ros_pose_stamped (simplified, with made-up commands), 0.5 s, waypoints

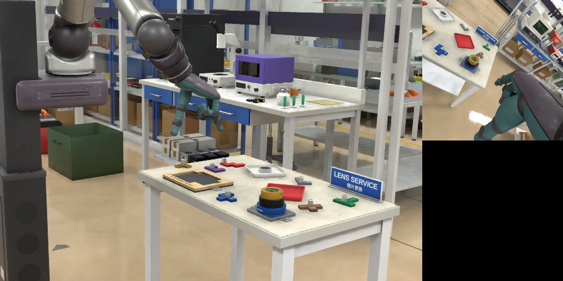R 199 -517 275, 0 0 -100, 100 0 0, 72, tips 15 -12 123, 15 105 124, 6 44 74, -10 40 66, -22 39 60. Base. Camera -439 -1697 544, 48 85 -22, 87 -49 2
pose: {position: {x: 0.1991, y: -0.5174, z: 0.2750}, orientation: {x: -0.707, y: -0.707, z: -0.001, w: 0.001}}
gripper: {position: 0.0717}
thumb: {thumb_x: 0.0151, thumb_y: -0.0123, thumb_z: 0.1230}
index: {index_x: 0.0154, index_y: 0.1053, index_z: 0.1238}
middle: {middle_x: 0.0059, middle_y: 0.0436, middle_z: 0.0741}
ring: {ring_x: -0.0101, ring_y: 0.0398, ring_z: 0.0664}
little: {little_x: -0.0215, little_y: 0.0391, little_z: 0.0599}
base: {forward: 0.0000, left: 0.0000, turn_left: 0.000}

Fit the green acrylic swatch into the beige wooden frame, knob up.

pose: {position: {x: 0.1991, y: -0.5174, z: 0.2749}, orientation: {x: -0.707, y: -0.707, z: 0.000, w: 0.000}}
gripper: {position: 0.0713}
thumb: {thumb_x: 0.0149, thumb_y: -0.0120, thumb_z: 0.1231}
index: {index_x: 0.0158, index_y: 0.1056, index_z: 0.1242}
middle: {middle_x: 0.0059, middle_y: 0.0436, middle_z: 0.0740}
ring: {ring_x: -0.0104, ring_y: 0.0402, ring_z: 0.0672}
little: {little_x: -0.0213, little_y: 0.0393, little_z: 0.0599}
base: {forward: 0.0012, left: -0.1354, turn_left: 0.031}
